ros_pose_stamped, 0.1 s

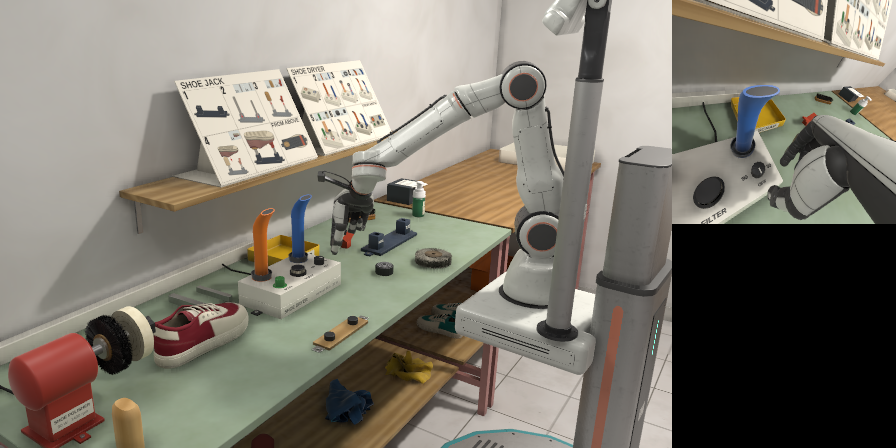R 584 160 133, 14 20 -97, 67 -74 -6, 22, tips 22 36 177, 21 97 179, 9 62 105, -14 57 94, -30 56 84. Base. Camera -459 1454 762, 59 -74 -32, -78 -63 0
pose: {position: {x: 0.5836, y: 0.1600, z: 0.1331}, orientation: {x: -0.928, y: -0.352, z: -0.100, w: 0.071}}
gripper: {position: 0.0218}
thumb: {thumb_x: 0.0217, thumb_y: 0.0364, thumb_z: 0.1769}
index: {index_x: 0.0214, index_y: 0.0975, index_z: 0.1786}
middle: {middle_x: 0.0093, middle_y: 0.0615, middle_z: 0.1049}
ring: {ring_x: -0.0139, ring_y: 0.0573, ring_z: 0.0936}
little: {little_x: -0.0302, little_y: 0.0556, little_z: 0.0842}
base: {forward: 0.0000, left: 0.0000, turn_left: 0.000}

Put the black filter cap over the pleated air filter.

pose: {position: {x: 0.5677, y: 0.1194, z: 0.1100}, orientation: {x: -0.943, y: -0.314, z: -0.094, w: 0.058}}
gripper: {position: 0.0378}
thumb: {thumb_x: 0.0216, thumb_y: 0.0231, thumb_z: 0.1769}
index: {index_x: 0.0214, index_y: 0.1093, index_z: 0.1785}
middle: {middle_x: 0.0092, middle_y: 0.0616, middle_z: 0.1050}
ring: {ring_x: -0.0140, ring_y: 0.0574, ring_z: 0.0938}
little: {little_x: -0.0301, little_y: 0.0559, little_z: 0.0841}
base: {forward: 0.0000, left: 0.0001, turn_left: 0.000}
